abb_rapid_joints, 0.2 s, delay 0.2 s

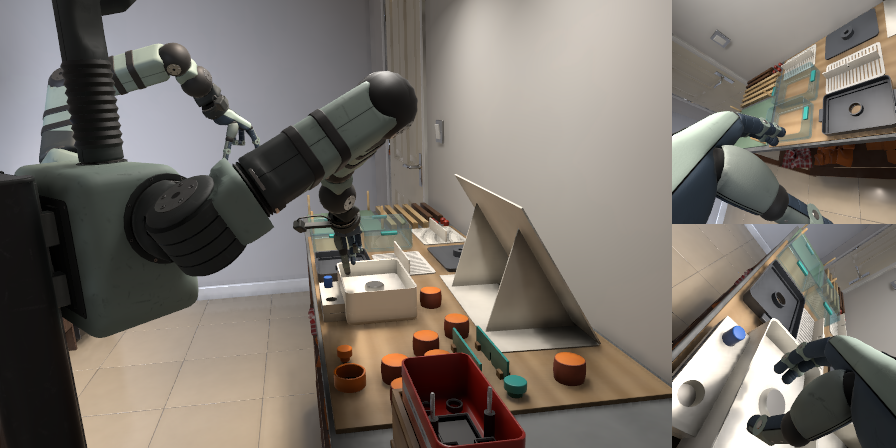R joints 122 26 53 112 35 14 -44, 515 -55 121, 8 -4 -100, 81 59 4, 44, tips 13 11 105, 20 68 105, 6 68 105, -8 34 55. L joints 156 44 54 103 71 -17 -36, 498 261 351, 0 0 -100, -100 0 0, 81, tips 13 11 103, 20 -89 104, 6 -89 105, -8 -33 56. Torso joints 751. Base. Camera -257 -762 462, 70 67 -23, 68 -73 -6
T_ROB_R: MoveAbsJ [122.2,26.0,52.8,112.4,35.5,13.5,-44.5], vmax, fine, tool0;
T_ROB_R: g_MoveTo 44.2;
T_ROB_R: Set_thumb [13.0,11.2,104.6];
T_ROB_R: Set_index [20.1,68.4,105.3];
T_ROB_R: Set_middle [5.6,67.7,105.3];
T_ROB_R: Set_ring [-8.1,33.8,55.1];
T_ROB_L: MoveAbsJ [156.4,44.5,53.7,102.7,71.0,-16.7,-35.6], vmax, fine, tool0;
T_ROB_L: g_MoveTo 80.6;
T_ROB_L: Set_thumb [12.6,10.6,103.2];
T_ROB_L: Set_index [19.7,-88.9,104.3];
T_ROB_L: Set_middle [5.5,-89.4,105.3];
T_ROB_L: Set_ring [-8.3,-33.3,55.9];
Set_torso [751.4];
Set_base [0.0,0.0,0.0];

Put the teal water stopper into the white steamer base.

T_ROB_R: MoveAbsJ [127.5,41.2,47.2,122.1,39.0,17.0,-45.7], vmax, fine, tool0;
T_ROB_R: g_MoveTo 44.4;
T_ROB_R: Set_thumb [13.5,11.4,104.5];
T_ROB_R: Set_middle [5.6,67.8,105.4];
T_ROB_R: Set_ring [-8.1,33.8,54.9];
T_ROB_L: MoveAbsJ [156.3,44.6,53.7,102.8,71.0,-16.6,-35.5], vmax, fine, tool0;
T_ROB_L: Set_thumb [12.6,10.3,103.3];
T_ROB_L: Set_index [19.3,-89.0,104.3];
T_ROB_L: Set_middle [5.6,-89.5,105.3];
T_ROB_L: Set_ring [-8.2,-33.3,56.3];
Set_torso [752.2];
Set_base [0.0,-0.1,0.0];
